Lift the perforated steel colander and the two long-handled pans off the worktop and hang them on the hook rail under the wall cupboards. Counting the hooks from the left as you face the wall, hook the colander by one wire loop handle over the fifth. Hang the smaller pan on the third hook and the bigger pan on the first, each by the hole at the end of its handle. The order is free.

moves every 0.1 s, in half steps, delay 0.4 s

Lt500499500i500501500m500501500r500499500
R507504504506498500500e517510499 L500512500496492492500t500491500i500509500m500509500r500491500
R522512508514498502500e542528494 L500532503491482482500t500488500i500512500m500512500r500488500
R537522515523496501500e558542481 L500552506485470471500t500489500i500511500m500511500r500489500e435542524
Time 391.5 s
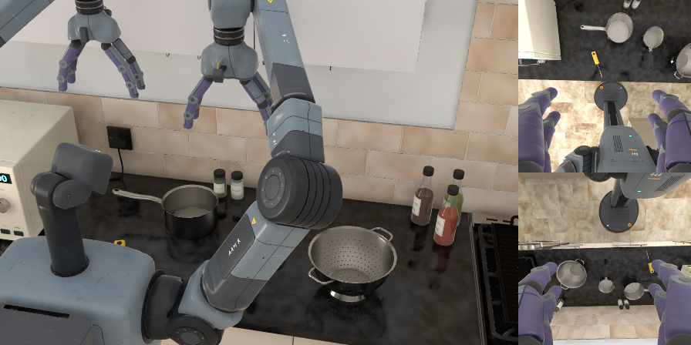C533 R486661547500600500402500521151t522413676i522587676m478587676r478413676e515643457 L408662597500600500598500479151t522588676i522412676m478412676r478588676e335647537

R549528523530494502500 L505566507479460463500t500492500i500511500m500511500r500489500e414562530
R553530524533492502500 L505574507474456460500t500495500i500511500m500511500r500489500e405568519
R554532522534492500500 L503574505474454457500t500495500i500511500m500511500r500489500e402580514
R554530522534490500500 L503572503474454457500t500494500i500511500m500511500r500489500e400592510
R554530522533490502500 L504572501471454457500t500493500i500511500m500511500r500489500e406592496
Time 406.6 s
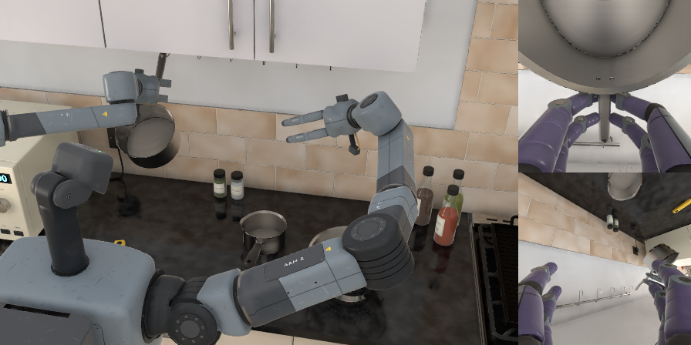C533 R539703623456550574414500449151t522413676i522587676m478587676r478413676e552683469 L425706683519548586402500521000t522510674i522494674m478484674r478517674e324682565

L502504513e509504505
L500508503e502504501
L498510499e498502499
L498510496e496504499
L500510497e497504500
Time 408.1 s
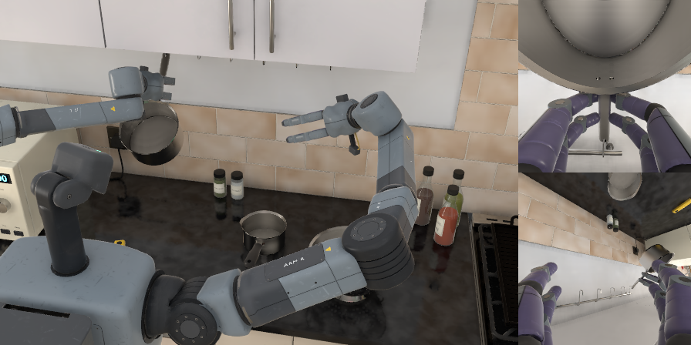C533 R539703623456551574414500449151t522413676i522587676m478587676r478413676e552683469 L426710690518548586402500521000t522510674i522494674m478484674r478517674e328684567

L503528518524500494500t499484492i501522488m501530485r501471486
L504526519524502494500
L506524521525502495500e497542513
L504520519526500494500e501544514
L506518521526500494500e506546515
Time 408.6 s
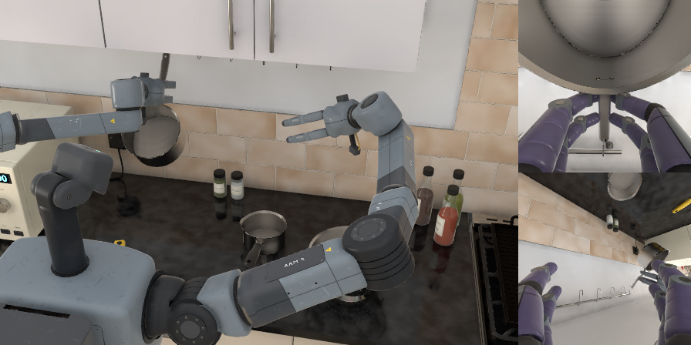C533 R539703623456551574414500449151t522413676i522587676m478587676r478413676e552683469 L427714693519536591402500520000t522510674i522494674m478484674r478517674e326689569

L506516524526500494500e508548515
L505516525526502494500e516546516
L505516525525502495500e515544513
L505514525525500495500e522544514
L505512525526500494500e528540513
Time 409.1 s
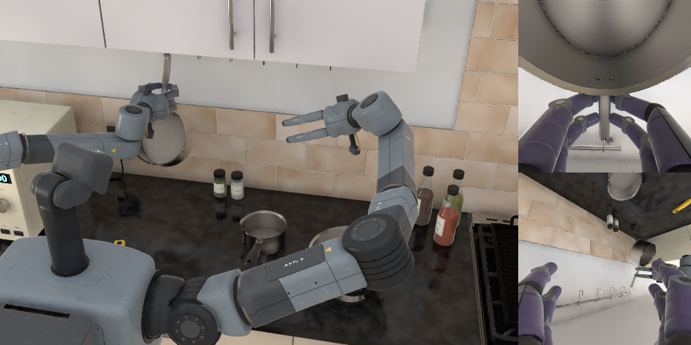C533 R539703623456550575414500449151t522413676i522587676m478587676r478413676e552683469 L428719700520510597402500520000t522510674i522495674m478484674r478517674e328702573

L504510527526500494500i500524485m501530485r501471486e534536513
L504508527525500495500e535534511
L504506519518502497500e532524509
Re500500500 L502504513510502498500t500484492r501475488
Re501492498 L502502507503500500500i500523486e510508503
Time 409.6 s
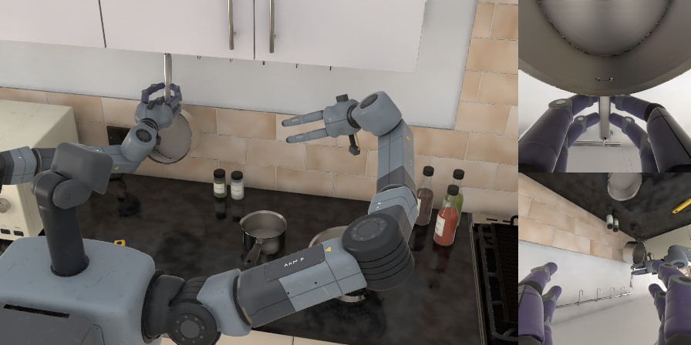C533 R539703623456550575414500449151t522413676i522587676m478587676r478413676e552683469 L430722707520483597402501520000t522510674i522495674m478484674r478515674e335714577

Le502508501
hold
hold
R501520480498512512500t500504500i500496500m500496500r500504500 L500502503500500500500t500488494i500518490m500522490r500481492
R502536460498522521500t500512500i500488500m500488500r500512500e521564442 Lt500496498i500506497m500508497r500493498
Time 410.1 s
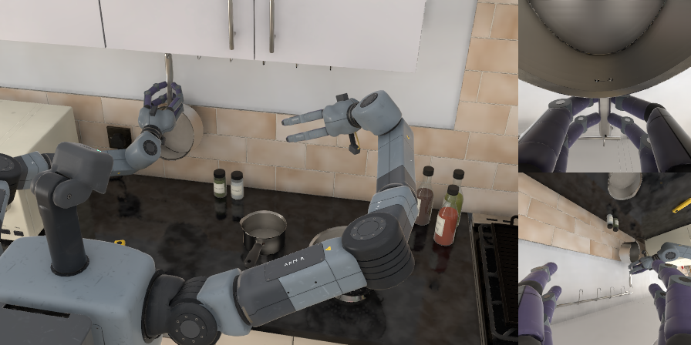C533 R539703623456550574414500449151t522413676i522587676m478587676r478413676e552683469 L431723710520472594402500521000t522510674i522496673m478485674r478514673e340718578

R495534462499520523500e520570449 Lt500501500i500499500m500499500r500501500
R491526477499514520500t500509500i500489500m500489500r500511500 Lt500502500i500498500m500498500r500502500
R488524487499510517500t500506500i500489500m500489500r500511500 Lt500503500i500497500m500497500r500503500
R485524490500510516500t500505500i500489500m500489500r500511500 L497502503t500504500i500497499m500496500r500504500
R486522488500512516500t500506500i500489500m500489500r500511500 Lt500514501i500479501m500485501r500515501
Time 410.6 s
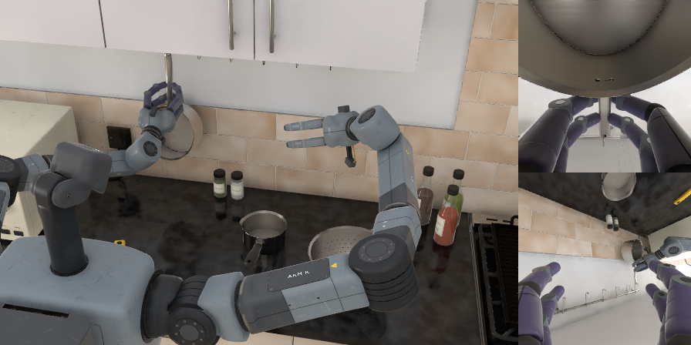C533 R539709617460546579409489460135t522423676i522577676m478577676r478423676e555693459 L431723710520471594402500521000t522511674i522494674m478484674r478515674e340719579

R490524484499512517500t500507500i500489500m500489500r500511500e498510472 Lt500520501i500467501m500477502r500523502
R496526483500512518500t500508500i500489500m500489500r500511500e493494471 Lt500528501i500467502m500474502r500527502
R499528483502514520500t500508500i500489500m500489500r500511500e493498468 L498498499t500519501i500480501m500484501r500517501
R497530485500516521500t500509500i500489500m500489500r500511500e493502468 Lm500494500r500506500
R497534485501518524500t500509500i500488500m500488500r500512500e490496468
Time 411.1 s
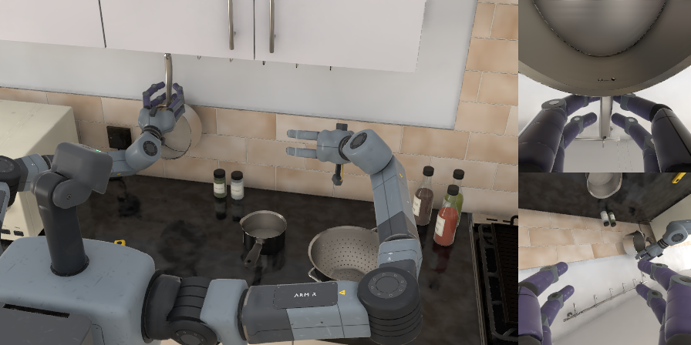C533 R536715614462540584408474471109t522433676i522561676m478561676r478439676e557702452 L431723710520472594402500521030t522525675i522476675m478470675r478529675e340719578

R497542479501520530500t500509500i500488500m500488500r500512500e490504463 Lr500499500
R497544476501522533500t500509500i500488500m500488500r500512500 Li500499500
R494542479500520531500t500510500i500489500m500489500r500511500
R494540485498516527500t500512500i500494500m500494500r500506500
R496534489501514524500t500512500i500496500m500496500r500504500
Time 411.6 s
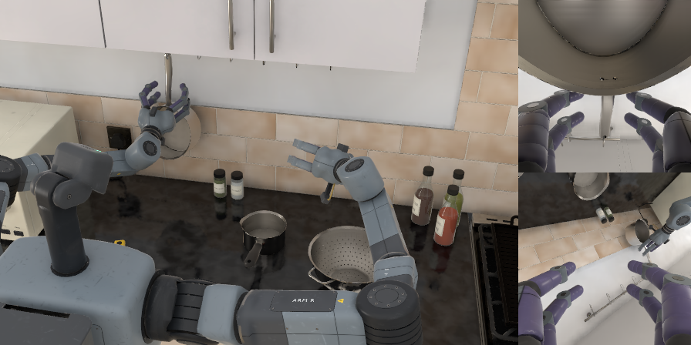C533 R535724609468531590413453485078t522447676i522544676m478544676r478456676e554702443 L430723710520472594402500521069t522544676i522456676m478455676r478544676e339719578

R496530492501514524500t500501499i500497499m500497499r500503499
R496530492499512523500t500506498i500488497m500488497r500512497
R498530493498510521500t500502500i500499500m500499500r500501500
R498528496498510521500t500508499i500493498m500493498r500507498
R500526497498510521500t500501501i500506501m500506501r500494501
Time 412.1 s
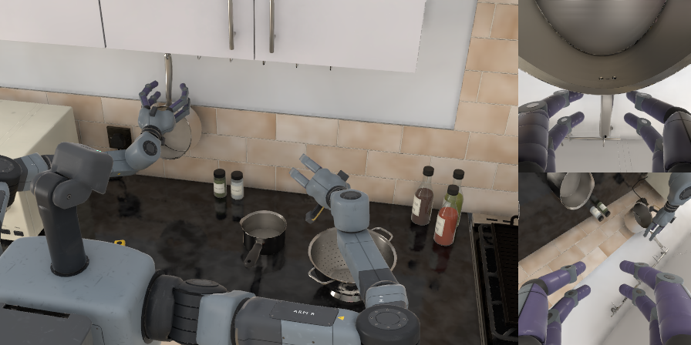C533 R535733605475524594426433497053t522462676i522534676m478534676r478466676e553707437 L430723710520472594402500521069t522544676i522456676m478455676r478544676e339719578

R498522499499506517500t500502501 L502500501
R498512499499502510500 Le498520499
Rt500501500 L501500498e491540495
Le491546495
Le497542497
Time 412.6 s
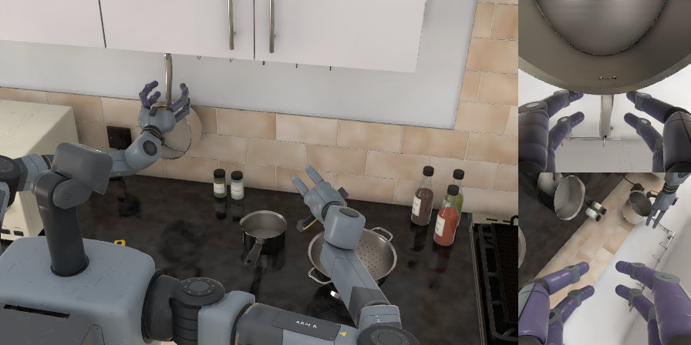C533 R535741604479521595442418505046t522466676i522531675m478531675r478469675e553718434 L430723710520472594402500521069t522544676i522456676m478455676r478544676e340719578

Le497542495
Le498544493
R500498500 Le502548491
Le505548491
Le505542491
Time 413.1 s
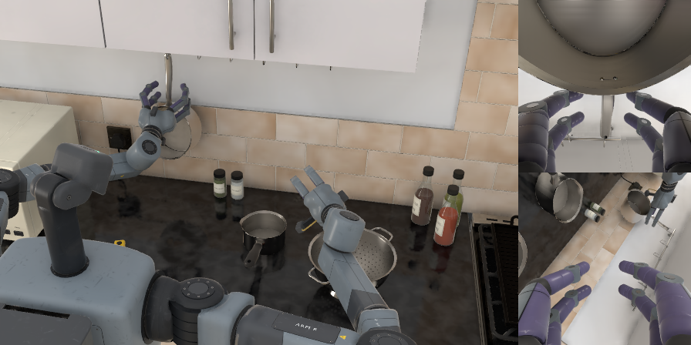C533 R535741604479521595444418505047t522467676i522533676m478533676r478467676e553718434 L431723710520473594402500521069t522544676i522456676m478455676r478544676e338730578

Le508542491
L501498498e511542491
Le512542489
Le515540489
Le518540489
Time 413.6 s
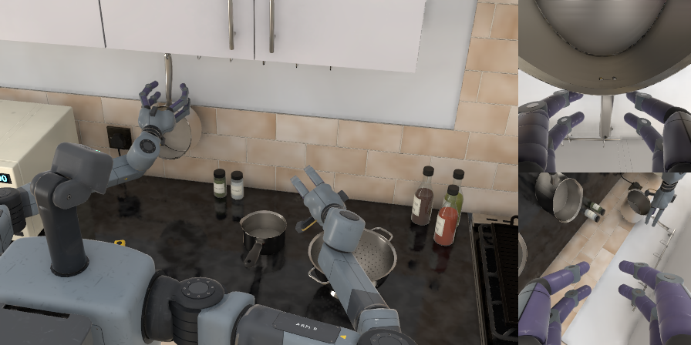C533 R534741604479521595444418505047t522467676i522533676m478533676r478467676e553718434 L431723710520473594402500521069t522544676i522456676m478455676r478544676e340742575

Le519540487
L497500500e522540487
Le523538485
Le526538485
L500498500e529536485
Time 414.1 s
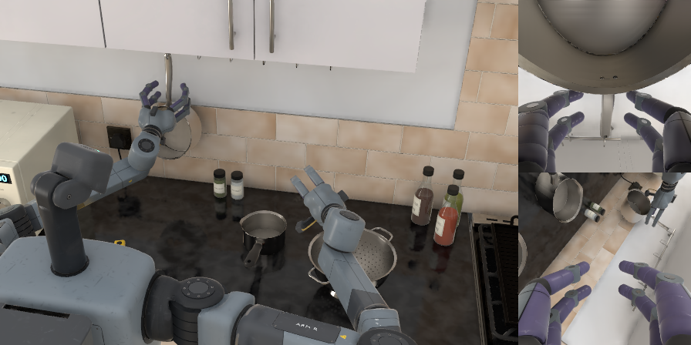C533 R535741604479521595444418505047t522467676i522533676m478533676r478467676e553718434 L431723710520473594402500521069t522544676i522456676m478455676r478544676e344753572

Le531534485
Le533532483
Le533530483
Le535528483
Le537528481
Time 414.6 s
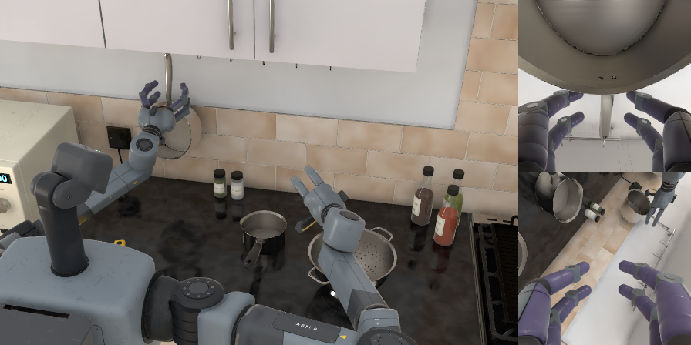C533 R535741604479521595444418505047t522467676i522533676m478533676r478467676e553718434 L430723710520473594402500521069t522544676i522456676m478455676r478544676e349762569

Le540524481
Le540522481
Le540518481
L498500499e541518482
Le541514482
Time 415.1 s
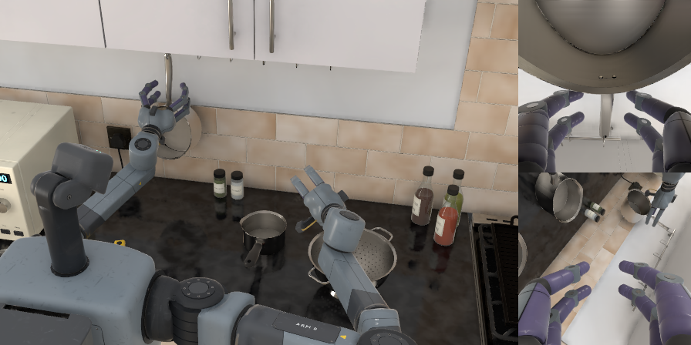C533 R535741604479521595444418505047t522467676i522533676m478533676r478467676e553718434 L431723710520473594402500521069t522544676i522456676m478455676r478544676e361771563

Le541512482
R497508503498504506500 L498498487e535516477
R495522506496510515500 L494502474e527526468
R492528506495512522500 L493498465e521530466
R492528506493512523500 L491498464
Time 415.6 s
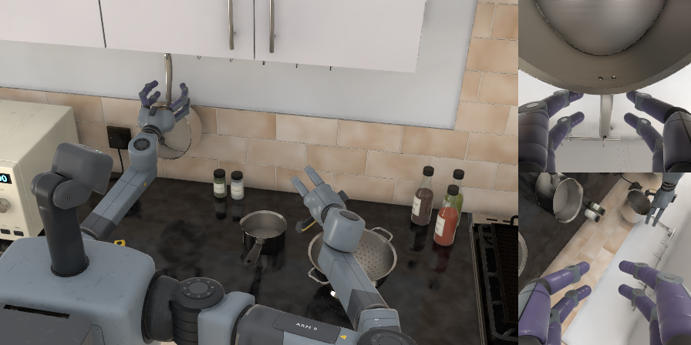C533 R535741604479521595444418505047t522467676i522533676m478533676r478467676e553718434 L431723710520472594402500521069t522544676i522456676m478455676r478544676e373776558

R490528512491514523500 L490498460
R485528524486522525500e508530531 L489498454
R481528531482526527500e514518543 L488498453
R477530533477532527500 L485494450499500502500e454526480
R472532534468536528500 L480492446497504503500e421522491
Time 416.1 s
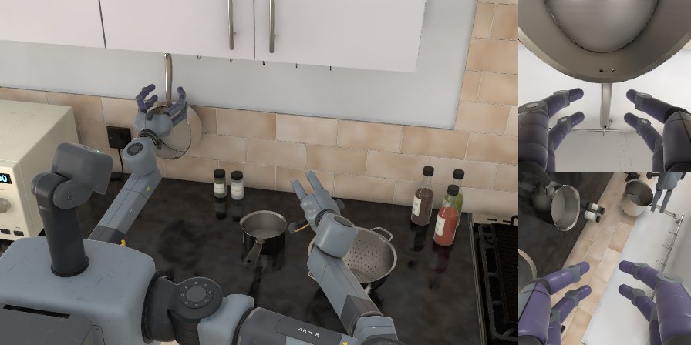C533 R533749606485523596462409516047t522467676i522533676m478533676r478467676e554726436 L429723701521473594402500521069t522544676i522456676m478455676r478544676e377783550

R467528533463538529500 L476490445493510505500e398512500
R467524530458540528500 L475490450488514508500
R469520524458540525500 L476486454485518511500
R473518516457538523500 L477486459484520513500e377464519
R474516512457536523500 L476484464483522514500e388454518
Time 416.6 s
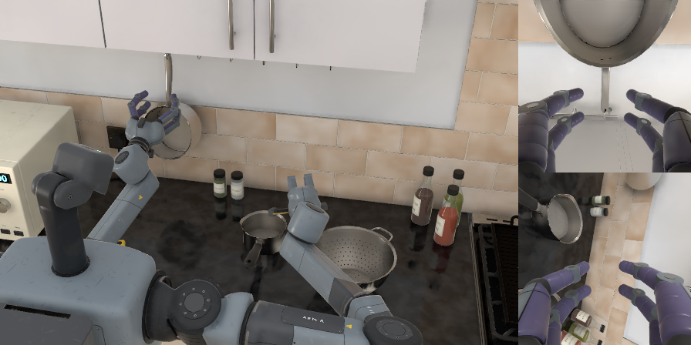C533 R528758615504545589496411545047t522467676i522533676m478533676r478467676e559723454 L424722687524476594403498525069t522544676i522456676m478455676r478544676e360790545

R471516510455538522500 L476480464480524517500e389442516
R467514508453542518500 L473480464480526517500e388430515
R465514507455544517500 L471480463479528516500e385414512
R465516504455546517500 L470482464477528517500e389400508
R469520503454546514500 L471478463477526517500
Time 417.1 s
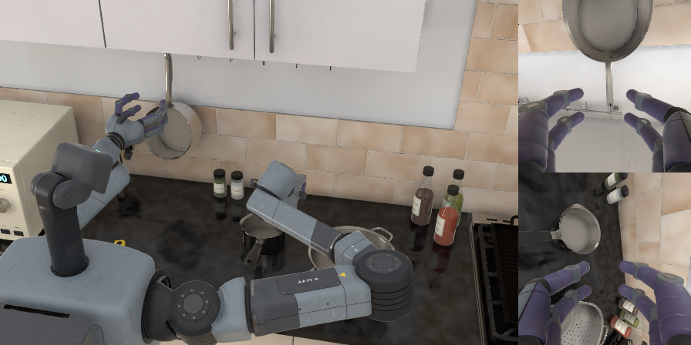C533 R521764618517578560536439570047t522467676i522533676m478533676r478467676e558706482 L418718675544494590410492543069t522544676i522456676m478455676r478544676e329780549

R475524502457546511500 L471476463477526517500
R477528502458548509500 L470478464477526517500
R477530502457550508500 L470478464477526517500
R475530502458550506500 L472478465479528516500
R475532502461550503500e425512583 L470476467479528516500
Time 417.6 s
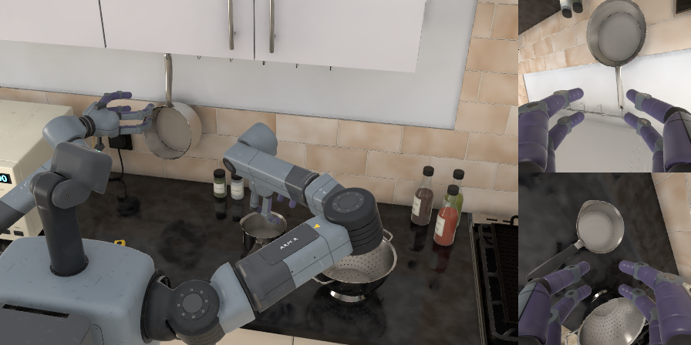C533 R513770618521596517569473567047t522467676i522533676m478533676r478467676e547695506 L412715665562515577423489563069t522544676i522456676m478455676r478544676e306761550

R476532501462550502500e423520576 L470476467479526516500
R477530499463552500500e425536570 L473474467480526517500
R479532500463552500500 L475476468480526517500
R482532503466550500500 L479478472483522514500
R484532500473542498500 L487486484488514508500
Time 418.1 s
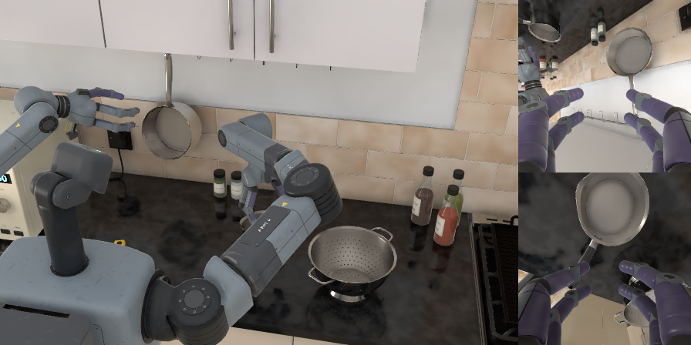C533 R505779616510594466596499527047t522467676i522533676m478533676r478467676e524698535 L404710653575541553445494583069t522544676i522456676m478455676r478544676e294740549

R486524498480534499500 L492492494493506505500
R491512498487522500500
R497506497493510499500
hold
hold
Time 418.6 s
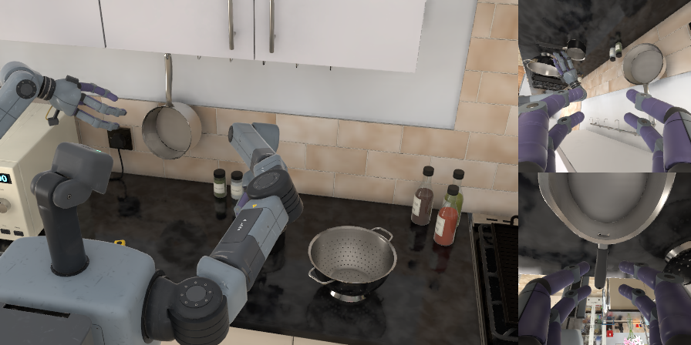C533 R499787615490580440599501484047t522467676i522533676m478533676r478467676e507713548 L399706647577554534459499591069t522544676i522456676m478455676r478544676e296735554

hold
hold
hold
L502500501
hold
L502500501
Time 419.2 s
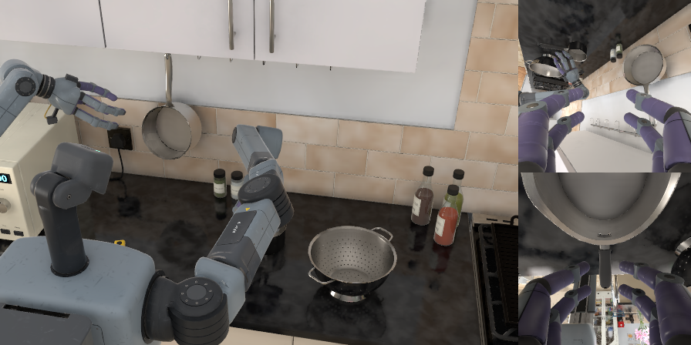C533 R499787615487578438598500480047t522467676i522533676m478533676r478467676e504715550 L399706646576555534459500591069t522544676i522456676m478455676r478544676e297735554

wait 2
R501516496t500504500i500496500m500496500r500504500
R501534493t500505500
R501540493t500505500i500496500m500496500r500504500
R501536493t500502500
R501532493t500506498i500492498m500491498r500508498
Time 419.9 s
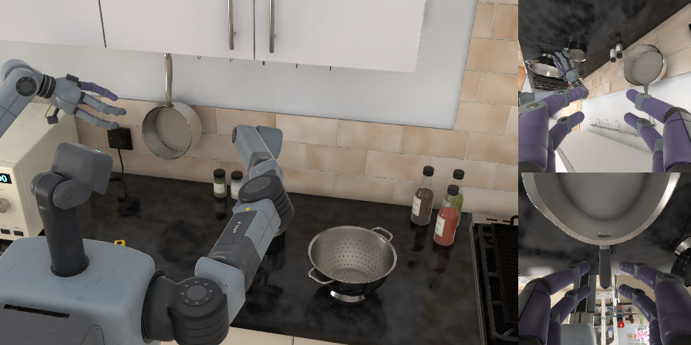C533 R499788615487578438598500480047t522467676i522533676m478533676r478467676e505715549 L400706647576555534459500591069t522544676i522456676m478455676r478544676e297735554

R500526494t500501500i500499500m500499500r500501500e502506501
R498524493t500504499i500494499m500495499r500506499e500500500
R498522493t500497501i500502501m500503501r500498501e504502498
R500512497
hold
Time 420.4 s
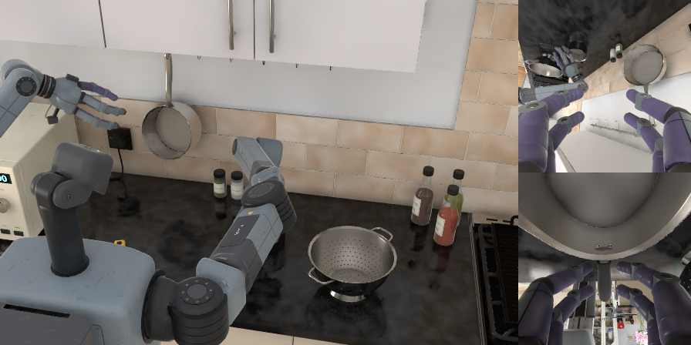C533 R499797613487578438598500480036t522473676i522528675m478528675r478472675e506719549 L400706647576555534459500591069t522544676i522456676m478455676r478544676e297735554

R500500500
hold
Rt500504500i500497500m500497500r500503500
Rt500505500i500496500m500496500r500504500
Rm500496500
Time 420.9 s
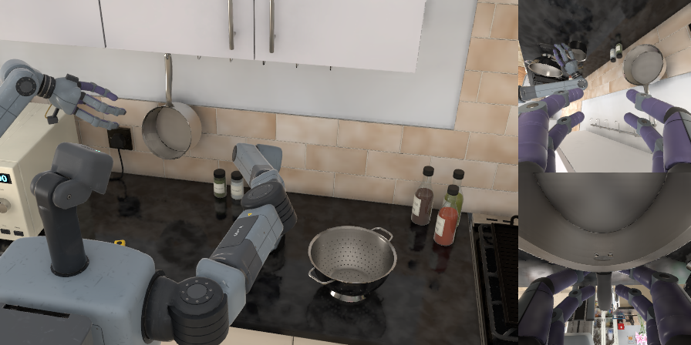C533 R499801612487578438598500480035t522472676i522527676m478527676r478473676e506720549 L400706647576555534459500591069t522544676i522456676m478455676r478544676e297735554

Rt500505500i500496500m500496500r500504500
Rt500505500i500496500m500496500r500504500
Rt500505500i500496500m500496500r500504500
Rt500505500i500496500m500496500r500499500
Rt500505500i500496500m500501500
Rt500499500i500496500m500501500
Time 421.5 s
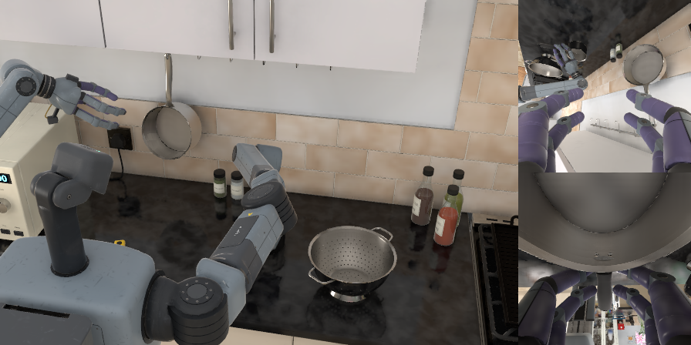C533 R499801612487578438598500480024t522479676i522522676m478523676r478477676e506720549 L400706647576555534459500591069t522544676i522456676m478455676r478544676e297735554

Ri500496501
Ri500499500
Rt500510497i500491496m500489496r500511497
Rt500516494i500483492m500480493r500519493
Rt500518493i500479490m500477491r500522491
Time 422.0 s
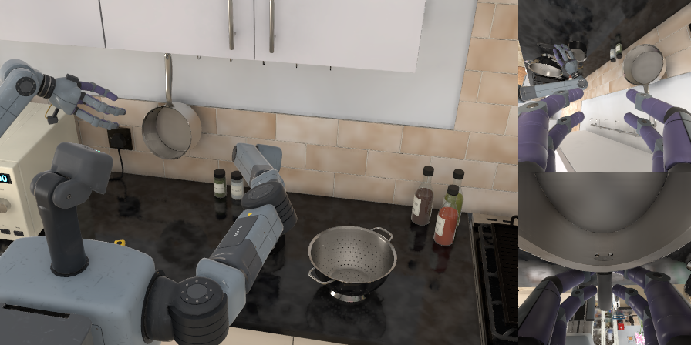C533 R499801612487578438598500480016t522481676i522516676m478522676r478477676e506720549 L400706647576555534459500591069t522544676i522456676m478455676r478544676e297735554

Ri500478489m500476490r500522491
Rt500517492i500475487m500473488r500525489
Rt500517492i500474487m500472488
Rr500526489
Rt500517492i500474487m500471487
hold
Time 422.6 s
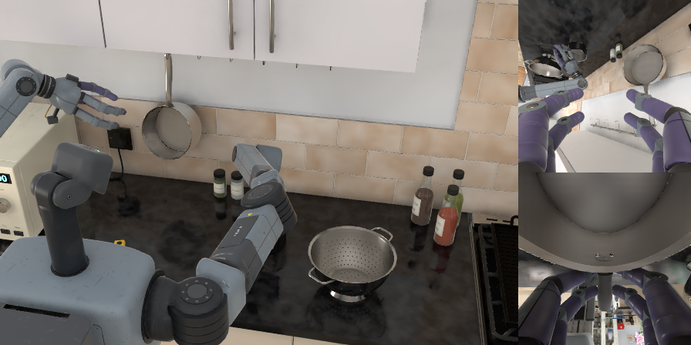C533 R499801612487578438598500480009t522486675i522515675m478520675r478480675e506720549 L400706647576555534459500591069t522544676i522456676m478455676r478544676e297735554

Rt500517492i500473486m500470486r500527488
R500496500t500518492i500472486r500528488
Ri500472485
Rm500469486
hold
Rt499513493i500477488m500468485r500529487
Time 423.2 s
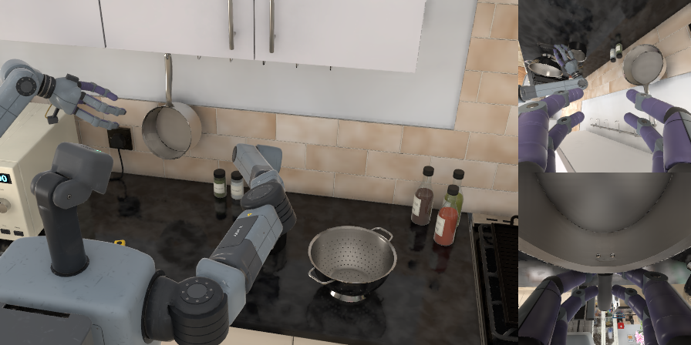C533 R499801612487577438598500480007t522487674i522514675m478520675r478480674e506720549 L400706647576555534459500591069t522544676i522456676m478455676r478544676e297735554

Ri500480490
R502480501
R502452501m500469486
R499428502506496502500
R495416503510490503500
